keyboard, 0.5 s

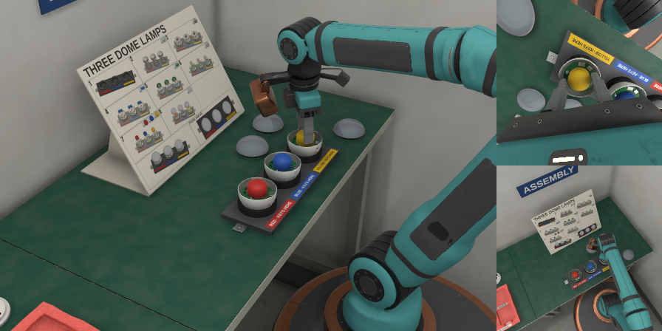R 130 741 1212, 8 100 2, 17 0 -99, 45. Camera 1612, 0 57 82, 100 0 0

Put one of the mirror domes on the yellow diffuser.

> d35 r24 w33 k1 j1
